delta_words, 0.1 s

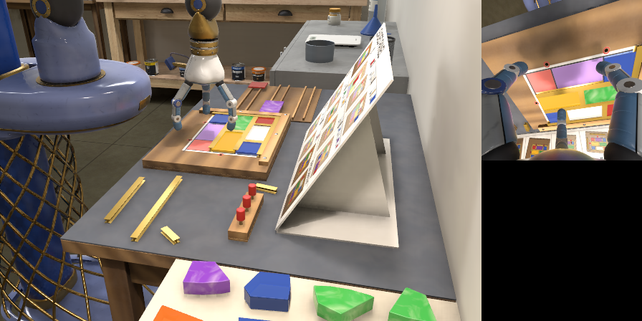R -88 375 963, -4 100 -1, 85 4 52, 116, tips 0 -66 147, 58 33 147, -57 33 147. Base. Camera 435, -1 45 89, 100 2 0

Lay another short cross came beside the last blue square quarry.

R left 3 near 58 ccw 1 close 15t500504500i491495500m510494500
